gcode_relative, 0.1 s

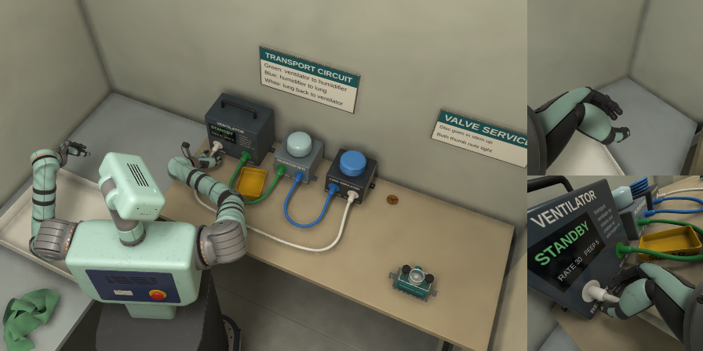R 626 -91 56, 90 0 -43, -13 -95 -27, 24, tips 12 21 105, 20 57 105, 5 58 105. L 462 319 250, 44 -61 -66, -70 -70 17, 23, tips 13 -21 104, 20 -57 106, 5 -57 105. Base. Camera -617 -410 1569, 60 6 -80, 6 -100 -3

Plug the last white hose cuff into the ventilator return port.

T1 G91 G1 X0.0 Y-0.9 Z1.6 A0.0 B0.0 C0.0 S24.2
T2 G91 G1 X0.0 Y0.0 Z0.0 A0.0 B0.0 C0.0 S23.0
